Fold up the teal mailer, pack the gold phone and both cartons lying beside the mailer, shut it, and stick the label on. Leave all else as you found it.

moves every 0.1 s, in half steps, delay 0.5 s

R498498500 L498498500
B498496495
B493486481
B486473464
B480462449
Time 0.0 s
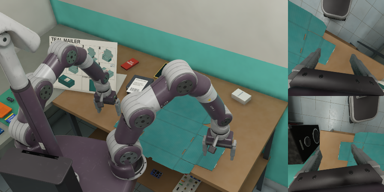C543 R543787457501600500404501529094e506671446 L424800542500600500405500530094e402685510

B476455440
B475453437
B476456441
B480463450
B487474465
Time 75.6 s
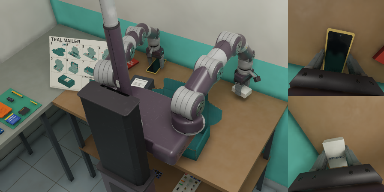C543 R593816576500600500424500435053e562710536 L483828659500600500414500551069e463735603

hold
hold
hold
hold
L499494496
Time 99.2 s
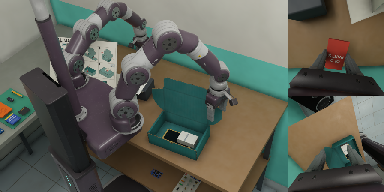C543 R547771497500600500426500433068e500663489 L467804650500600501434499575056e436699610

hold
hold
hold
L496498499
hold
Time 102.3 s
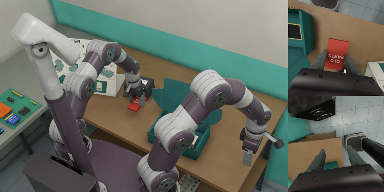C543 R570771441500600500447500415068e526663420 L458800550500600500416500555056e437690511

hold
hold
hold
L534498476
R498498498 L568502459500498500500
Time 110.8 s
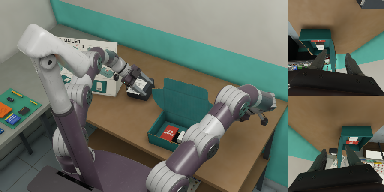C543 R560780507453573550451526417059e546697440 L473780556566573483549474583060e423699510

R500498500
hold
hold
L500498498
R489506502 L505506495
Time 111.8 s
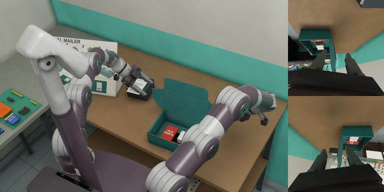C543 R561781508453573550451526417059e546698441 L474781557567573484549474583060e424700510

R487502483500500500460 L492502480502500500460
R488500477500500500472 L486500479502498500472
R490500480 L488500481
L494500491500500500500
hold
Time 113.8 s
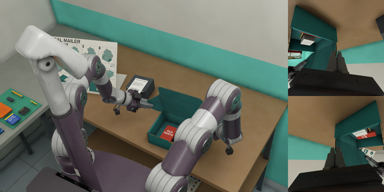C543 R543793502487561578407520468006e539691442 L476793540575561527483479596006e425694499

R478504508506552509500 L516504483495450487500
R478502510506550511500 L517502485495450487500
R480502508510544510500 L517502485496454489500
R485504505511532504500 L513504488500468490500
R490506500513518499500 L506508491506484489500
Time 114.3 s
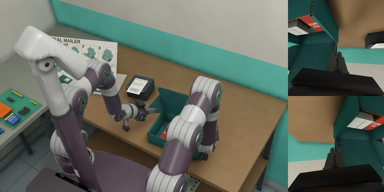C543 R537794501522554581402509520006e521694454 L479794534560555558435491575006e439695487

R491512496516506491500 L500512492515494489500
R491516492521502488500 L496516489521500488500
R494518491523500486500e489578524 L496520489523500486500
R495520493526498485500 L496520491525500487500
R496520491524496483500 L493520492525504487500
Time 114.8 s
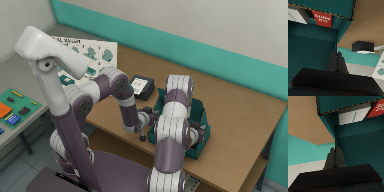C543 R532795503546551573416498554006e505696461 L482795531541551575412501547006e451698478

R498520491520492482500 L493520494527508489500
R500520492518490481500 L493520494526508493500
R499514494515492485500 L493516494519506496500
R499508496 L495508495511504498500
R499502496502500498516
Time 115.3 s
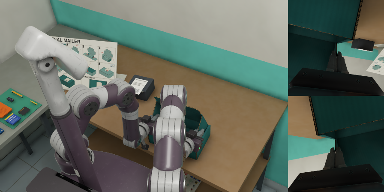C543 R530799501552531580417496556006e502714466 L482799528544531584411503546006e455713478

R498500498500500500500
hold
R500498500
R494496491
R482494468
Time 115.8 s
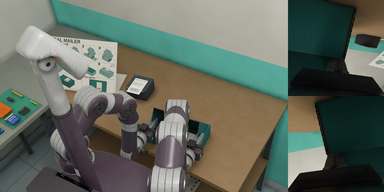C543 R530803499550512586414501550006e504730466 L480804527551512585414499551006e453728479

R481484447493500496500
R500462431472498488500
R519436437453496482500
R528416465449492481500
R532402486451488481497
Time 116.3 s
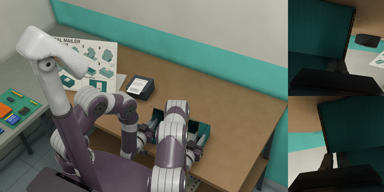C543 R529803498550512586413500550022e504731466 L480804527551512585414499551006e453729479

R530394494452484484500
R529390498454482484505e506302376
R512394513456474487500 L492502507
R494406529455466489515 L498500502500496502500
R471426551455458491500
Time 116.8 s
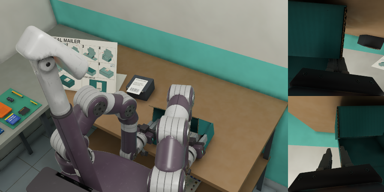C543 R530787487544539581411530534032e509699460 L483803525556511582417502556007e453728479

R453446566457450491515
R440464573457448489500
R433482574458446485514
R429498575460444485500
R429510567463450484513
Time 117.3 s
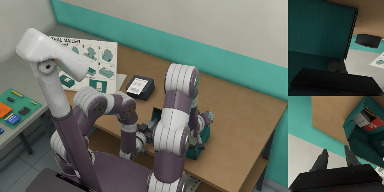C543 R531762493530565570413548492052e505660429 L480803527552511585415499552002e453729480

R436520552466464477500
R453524539472478470500
R470520528481486474500
R485508513491494486500
R496500501
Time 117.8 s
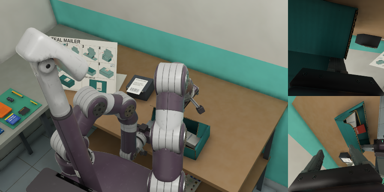C543 R514759513511587549438544435094e499661434 L480803527552511585415499552002e453729480

hold
hold
hold
hold
R499498496
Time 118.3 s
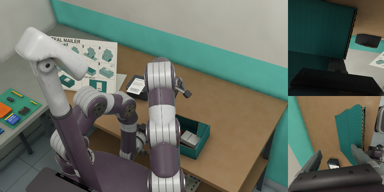C543 R507763519522591536454542422094e492668443 L480803527551511585414499552002e453729480

hold
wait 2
R495500493
R491502484
R486510479495500503500
R485520474491500506500
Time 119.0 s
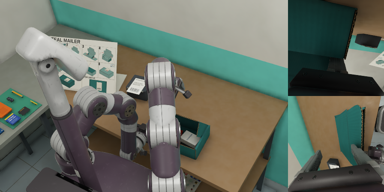C543 R507763518521591536454542422094e492667443 L480803527551511585414499552002e453729480

R485530474486500507500 L498500500
R486538477484500509500
R490546480483500511500
R493550484484500509500
R496550489484500509500
R498550491486500507478
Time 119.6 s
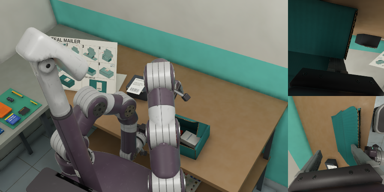C543 R505765515519592534453539421093e492667443 L480804527551511585414499552002e453729480

R496548489491500504500
R497540493498500502485
R501536496500500500500
R505532505507500495491
R510526512514500491500
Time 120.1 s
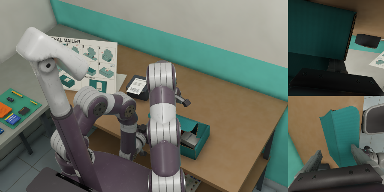C543 R502777512511597520450523416093e493673449 L480804527552511585415499552002e453729480

R512522513519500488487
R513516515521500486500
R510518512523500486490
R509514514523500486483
R506512509520500490500
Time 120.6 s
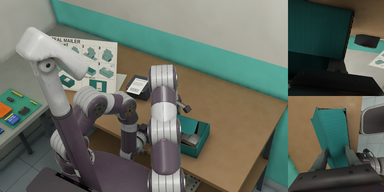C543 R502787511510598517450520416055e494679454 L480804527550513585414499551002e453729479

R503512505513500495500
L500496498500500498518
hold
hold
hold
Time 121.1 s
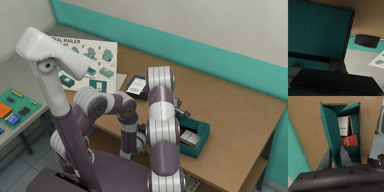C543 R505789516522590537455543422028e491681454 L480804527550512585414499551002e453729479

L495500493
L478496461
R501506496500502500508 L456492429
R495516487498502502500 L443486431
R487526475495500503512 L436482454500500500503
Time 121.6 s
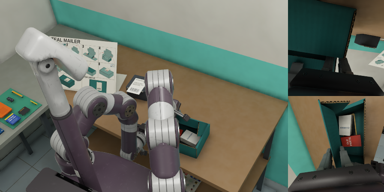C543 R505790517525587542456549425027e491683453 L480804527550512586414499551020e453729479

R485528472491500506500e500512502 L425484497
R486526477486500509509e501506504 L415488533501500496500e390494567
R488526479483500511500e504506509 L416488552493498484500e370490567
R489528483483500511507 L425488554486494470500
R495528487484500509500 L442492561478492459500
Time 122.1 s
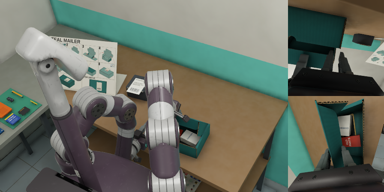C543 R505793515524588541456548424047e490684453 L470802515551513585414499551020e451728475

R498528489484500509503 L460498571472490449503
R498526491486500509500 L480500577470490447500
R496522489490500508524 L498502579470490447504
R494516482495500505500 L508504579470490447500
R490508478 L512506580468488446500
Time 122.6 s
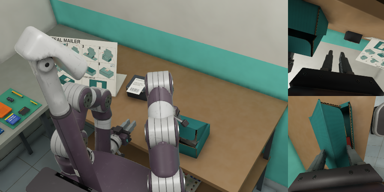C543 R502799510518593531453536420066e491686455 L451799524550512586414512549023e427726489

R490506480 L512506580468488446500
R494506489 L512506578470490447500
R498512491 L514508579468490446500
R498520489 L510512578468488446503
R498526489 L494526566468488448500
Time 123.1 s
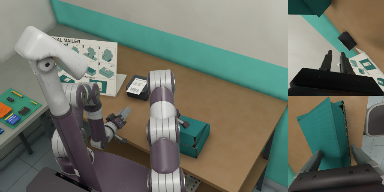C543 R500805508512597522451525416094e492688459 L446800548548511587433568529027e419725498

R498526491 L479540551471490451500
R498524491 L482528527482494470500
R499522494 L493510505
R501518494 L501498496498498500500
R501512494
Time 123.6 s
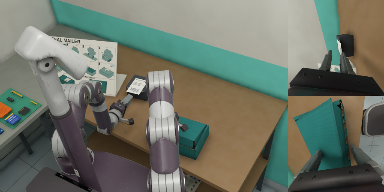C543 R499807506513597522451525416094e491690460 L449802568545512588471596502030e420729502

R501508494
R503498495
R511462496496500501500
R523424497493502505484
R552430497491500506500
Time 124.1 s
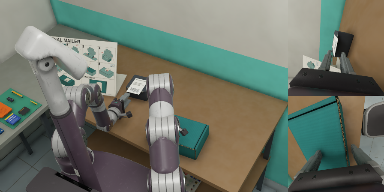C543 R498812505512597521451525416094e491694461 L446808576544514589494599488030e417734505

R584456499491500506460
R602472503492500507461
R605476504493500505460
R604474503491500504461
R596476502493500503500
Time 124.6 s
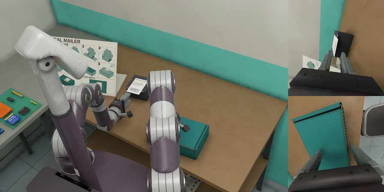C543 R502803505511598518450521416077e496686458 L446808576544514589494599487030e418734505

R560484498496500501500
R521492498
R502498498
L498498498
hold
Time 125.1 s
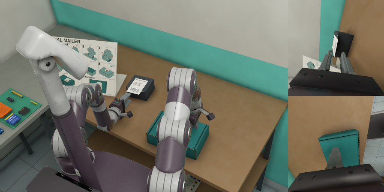C543 R527796506506599511450512415000e510686456 L446808576544514589494599487030e418734505

hold
L501498496
L501496496
hold
hold
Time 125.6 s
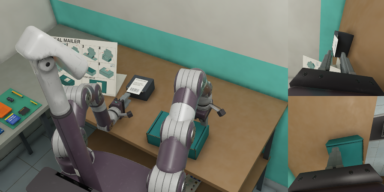C543 R535794506505599509450510414000e515687455 L446808576544514589494599487030e418734505

hold
L515500517
L527500536
L530500541
L523500536
L512498521
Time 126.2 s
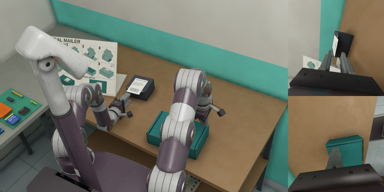C543 R535794506505599509450510414000e515687455 L446808576544514589494599487030e418734505

hold
hold
hold
L500496498500500500470
hold
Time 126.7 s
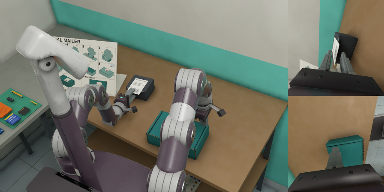C543 R535794507505599509450510414000e515687455 L452809585544514589494599488030e421737506

R500498498
hold
hold
hold
hold
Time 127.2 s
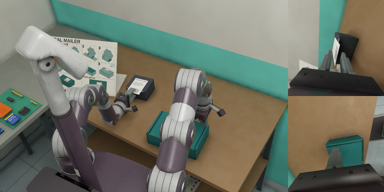C543 R535794507505599509450510414000e515687455 L452809585544514589494599487016e421737506

L499492494
L497480487
L487450473
L482422457
L493422445502502500500
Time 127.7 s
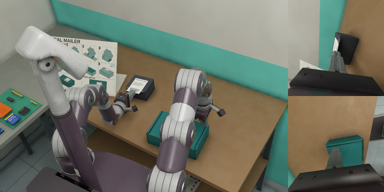C543 R535794506505599509450511414000e515687455 L452808585544513589494599488000e421737506

L508438434
L526466424
L542488415500502500500
L550498408
L550498406502502498500
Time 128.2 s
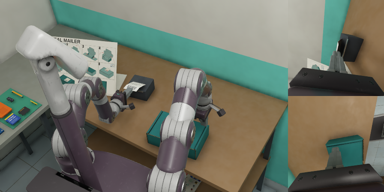C543 R535794506505599509450510414000e515687455 L449795576544514589494599487000e420722504

L550498406
L550500408
L548500408502502500500
L548500408
L548500406
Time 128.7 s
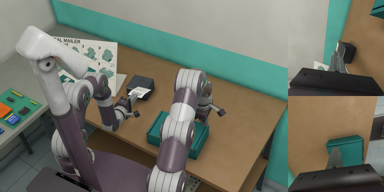C543 R535794507505599509450510414000e515687455 L458791556545515588493599487000e428715497

L550500406500502498500
L555502411
L562504419502502500500
L573508434
L585512446500502500500
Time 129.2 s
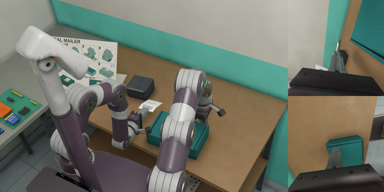C543 R535794507505599509450510414000e515687455 L472792531546514588493599487000e445715484

L591514458
L587514465
L554508479
L516502491
hold
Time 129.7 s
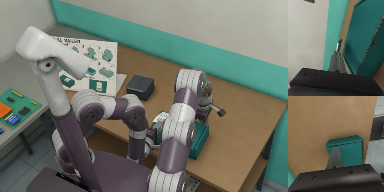C543 R535794506505599509450510414000e515687455 L489793510547513587493599488000e463717461

hold
hold
hold
L496498501
L495498503
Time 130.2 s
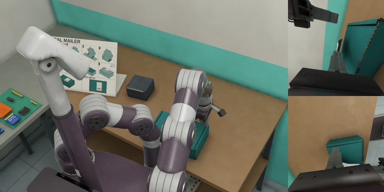C543 R535794506505599509450510414000e515687455 L504796504547514587493599488000e470720451

hold
hold
hold
L498516498
R493500503 L498530498
R468506518 L496532497
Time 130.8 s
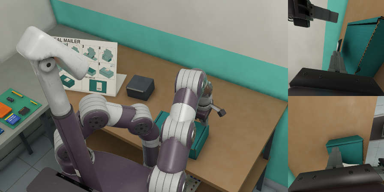C543 R535794506505599509450510414000e515687455 L504796505547514587493599488000e469720452

R439514536500498500500 L495528497
R425520544500496500500 L495526495
R426526542 L495522495
R435540535502498500500 L496512497
R445552527502498500500 L498502498
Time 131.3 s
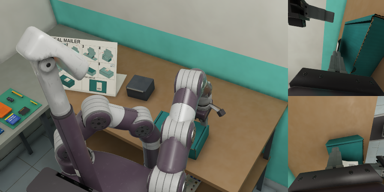C543 R532795508505599509449510414000e513688457 L504801505547514587493599488000e470725452

R468548514
R489536504
R498518500
L498496498500500500514
R498508498 L498492498
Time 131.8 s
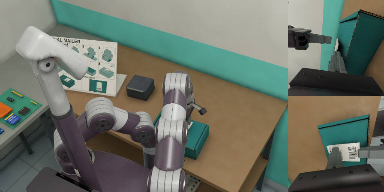C543 R516803518505599509451510413000e505696463 L503806504547514587493599488000e470730451

L499486496
L492490488
L486494479
L478494477
R498502500 L468492485502500498504
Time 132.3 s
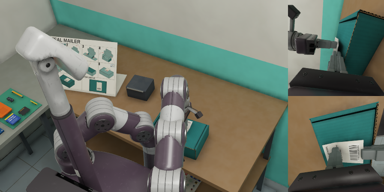C543 R513809519505599509452510413000e502702465 L503806504547514587493599488013e470730452

R500490502 L445490509
R503478507 L422488533500500500506
R508480518 L412482547
R513496525 L410476549500500500504
R509514516 L414472547
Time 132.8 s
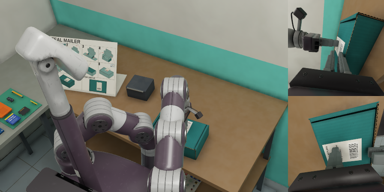C543 R513809519505599509452511413000e503703466 L499804500547514587493599488014e470728449

R502520502 L418466550502500498504
R496500489 L420464551
R489480475 L425466548
R472482449 L451478529
R461494431 L482490508
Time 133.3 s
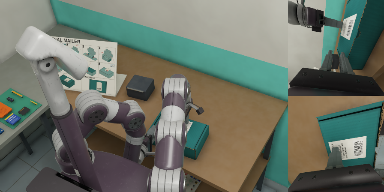C543 R515808524505599509452510413000e504705466 L476799511548515586493599487026e459723466

R472512447
R490522478
R496504489
R494478482
R481480463
